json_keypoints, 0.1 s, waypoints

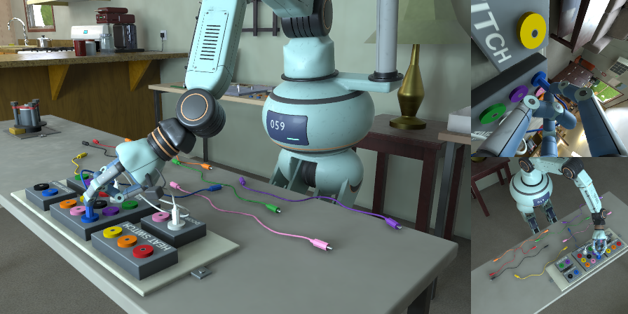R 666 47 781, 64 -48 -60, 45 -40 80, 15, tips 0 28 102, 9 3 145, -8 3 145. Base. Camera 977 730 1068, -67 -68 -28, -71 70 -1
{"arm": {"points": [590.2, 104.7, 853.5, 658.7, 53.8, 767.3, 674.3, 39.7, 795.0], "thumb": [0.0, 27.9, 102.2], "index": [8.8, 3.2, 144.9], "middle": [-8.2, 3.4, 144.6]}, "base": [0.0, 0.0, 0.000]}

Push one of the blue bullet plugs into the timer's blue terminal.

{"arm": {"points": [589.6, 105.3, 852.7, 654.7, 57.4, 760.5, 677.1, 37.2, 800.3], "thumb": [0.0, 27.9, 101.1], "index": [19.1, 9.5, 143.8], "middle": [-18.5, 10.0, 143.6]}, "base": [-0.2, -0.1, 0.000]}
